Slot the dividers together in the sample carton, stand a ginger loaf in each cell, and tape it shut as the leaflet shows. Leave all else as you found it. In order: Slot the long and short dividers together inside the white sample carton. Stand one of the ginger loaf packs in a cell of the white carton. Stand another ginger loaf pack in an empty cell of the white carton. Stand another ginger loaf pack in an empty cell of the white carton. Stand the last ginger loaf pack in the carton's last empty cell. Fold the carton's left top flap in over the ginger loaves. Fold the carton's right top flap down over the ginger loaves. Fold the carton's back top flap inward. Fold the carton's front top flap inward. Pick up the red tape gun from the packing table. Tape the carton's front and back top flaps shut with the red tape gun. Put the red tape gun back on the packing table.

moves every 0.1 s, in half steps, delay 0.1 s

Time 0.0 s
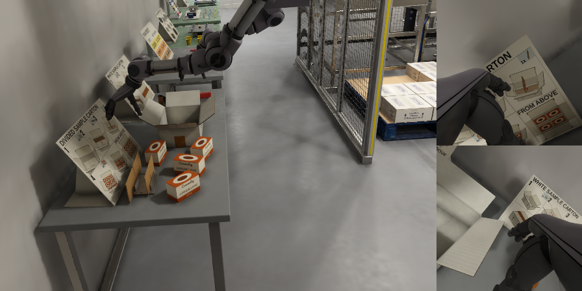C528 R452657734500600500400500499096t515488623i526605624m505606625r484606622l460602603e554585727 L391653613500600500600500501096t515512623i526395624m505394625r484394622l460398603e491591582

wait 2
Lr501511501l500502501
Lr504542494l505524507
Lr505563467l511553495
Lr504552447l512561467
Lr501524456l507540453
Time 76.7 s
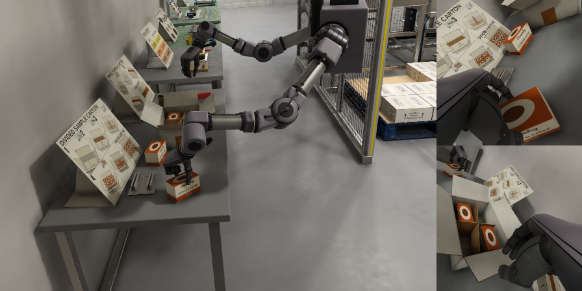C528 R452651727493599491432488428018t515530624i522563626m505563625r489540566l473538559e543628728 L449691549500600499577500437033t512488624i523423625m505456566r488460558l473461553e542641561

L498408499t509461489m500499498r500499499l500499499
L497400500
L499408502
L500440500
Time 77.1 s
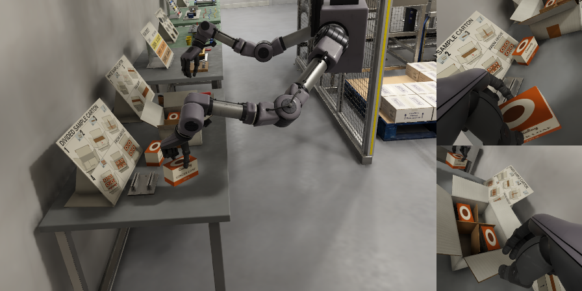C528 R452651727493599490432488428018t515530624i522563626m505563625r489540566l473538559e543628728 L449673549500600499577500437033t513487624i523423625m505455563r488458556l472461552e543636556

hold
hold
hold
L500496500
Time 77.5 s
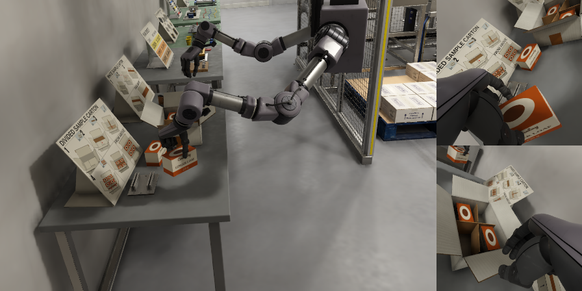C528 R452651727493599490432488428018t515530624i522563626m505563625r489540566l473538559e543628728 L449666549500600499577500437033t514487624i523423625m505455563r488458556l472460552e542633554

R498492499e500492500 L500488500e499492502
R500478500e500478500 L500476500e499478502
R500460500e500464500 L498462499e499464502
R500450500e499456502 L498450499e497456500
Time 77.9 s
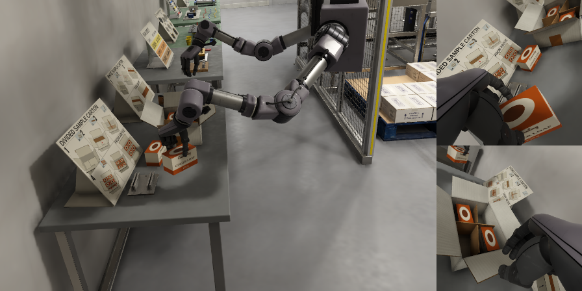C528 R452648727493599490432488428018t515530624i522563626m505563625r489540566l473538559e543626728 L449663549500600499577500437033t514487624i523423625m505455563r488458556l472460552e542631554

R498450499e499454502 L498448499e497456500
R498460499e500460500 L500456500i497538486r500499499l500499499e499460502
R500462500e500460500 L500460500e499460502
R500460500e500460500 L500458500e499460502
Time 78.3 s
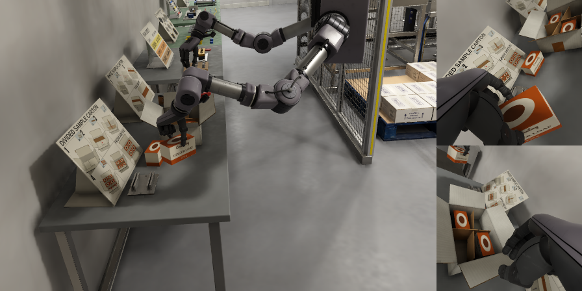C528 R452637727493599490432488428018t515530624i522563626m505563625r489540566l473538559e543614729 L449652549500600499577500437033t514487624i523423625m505455563r488457556l472460551e542620554

R500462500e500460500 L499460502e499460502
R500462500e500460500 L500460500e500460500
R500462500e500460500 L500460500e500460500
R500468500e502464501 L500468500e500464503
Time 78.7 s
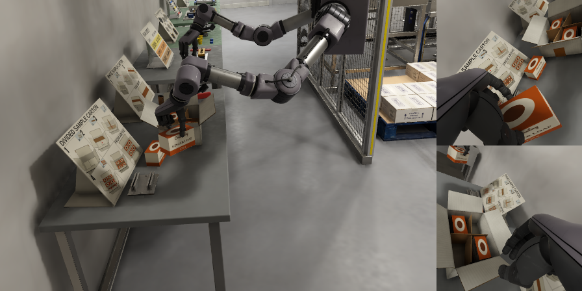C528 R452629727493599490432488428018t515530624i522563626m505563625r489540566l473538559e543608729 L449644549500600499577500437033t514487624i523423625m505455563r488457555l472459551e542613554

R500482500e503476500 L500482500e500474503
hold
hold
hold
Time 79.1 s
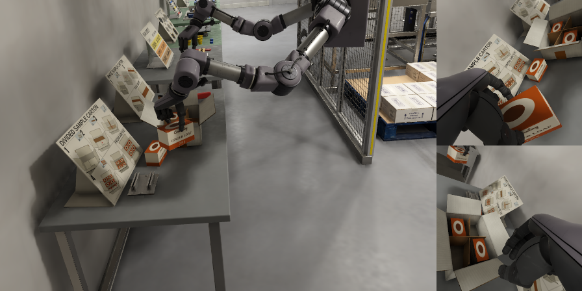C528 R452625727493599490432488428018t515530624i522563626m505563625r489540566l473538559e543603728 L449640549500600499577500436033t514487624i523423625m505455563r488457555l472459551e542608555

hold
hold
B504496500
B512489500
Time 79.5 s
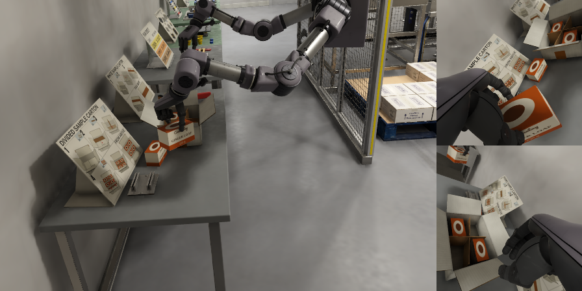C528 R452625727493599490432488428018t515530624i522563626m505563625r489540566l473538559e543603728 L449640549500600499577500436033t514487624i523423625m505455563r488457555l472459551e542608555

Lt508461489 B522480500
L495498506500500500500 B532471500
B540464500
B543461499
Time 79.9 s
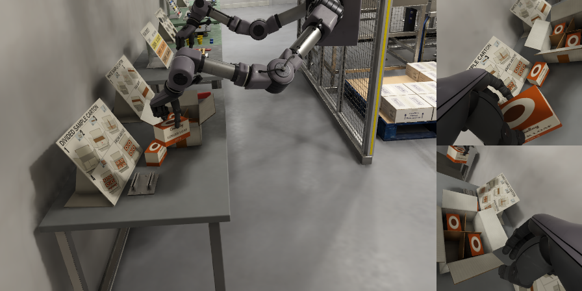C528 R446625736493599490432488428018t515530624i522563626m505563625r489540566l473538559e536603738 L443640559500600499577499437033t515488624i523423625m505455563r488457555l472459551e536608564

B544460499
B543461500
B538466500
B530474500
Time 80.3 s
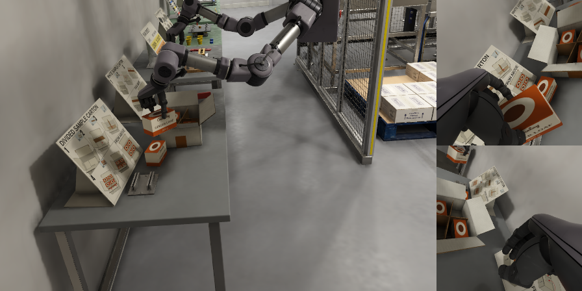C528 R431625759493599491432488428018t515530624i522563626m505563625r489540566l473538559e523603760 L429640581500600499577500436034t516488624i523423625m505455563r488457555l472459551e521608586

B520482500
B509491500
hold
hold
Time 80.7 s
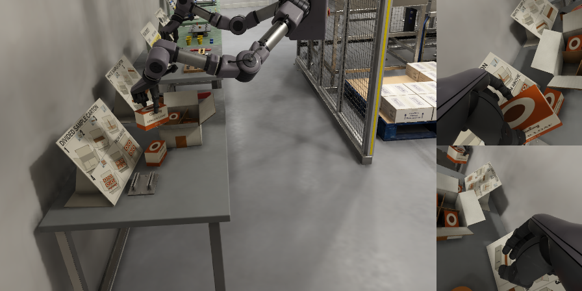C528 R424625770493599491432488428018t515530624i522563626m505563625r489540566l473538559e516603771 L421640593500600499577500436034t516488624i523423625m505455563r488457555l472459551e514608597

hold
Lt505461489
hold
hold
